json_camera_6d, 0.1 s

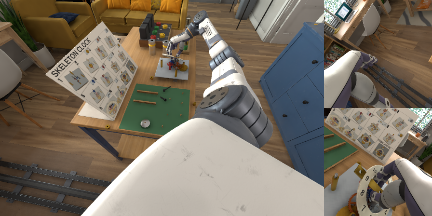R 68 -305 748, -19 72 67, -98 -10 -18, 11, tips 15 32 124, 24 57 125, 6 60 125, -10 43 56, -22 42 51. L -477 48 265, 0 57 82, 78 51 -36, 96, tips 15 12 123, 21 -106 124, 4 -106 125, -13 -107 122, -28 -104 102. Base. Head -52 55. Camera 537, 0 -57 -82
{"right": {"position": [0.068, -0.305, 0.748], "rotation": [0.063, 0.689, -0.722, -0.979, -0.096, -0.178], "gripper": 0.011, "thumb": [0.015, 0.032, 0.124], "index": [0.024, 0.057, 0.125], "middle": [0.006, 0.060, 0.125], "ring": [-0.010, 0.043, 0.056], "little": [-0.022, 0.042, 0.051]}, "left": {"position": [-0.477, 0.048, 0.265], "rotation": [0.621, -0.642, 0.450, 0.784, 0.508, -0.357], "gripper": 0.096, "thumb": [0.015, 0.012, 0.123], "index": [0.021, -0.106, 0.124], "middle": [0.004, -0.106, 0.125], "ring": [-0.013, -0.107, 0.122], "little": [-0.028, -0.104, 0.102]}, "base": [0.000, 0.000, 0.000], "head": [-0.901, 0.959]}

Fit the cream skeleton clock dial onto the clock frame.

{"right": {"position": [0.068, -0.305, 0.747], "rotation": [0.063, 0.688, -0.723, -0.979, -0.097, -0.178], "gripper": 0.000, "thumb": [0.016, 0.048, 0.119], "index": [0.022, 0.051, 0.122], "middle": [0.006, 0.053, 0.122], "ring": [-0.010, 0.043, 0.055], "little": [-0.021, 0.042, 0.051]}, "left": {"position": [-0.477, 0.048, 0.265], "rotation": [0.621, -0.642, 0.450, 0.784, 0.508, -0.357], "gripper": 0.096, "thumb": [0.015, 0.012, 0.123], "index": [0.021, -0.106, 0.124], "middle": [0.004, -0.106, 0.125], "ring": [-0.013, -0.107, 0.122], "little": [-0.028, -0.104, 0.102]}, "base": [0.000, 0.000, 0.000], "head": [-0.901, 0.959]}
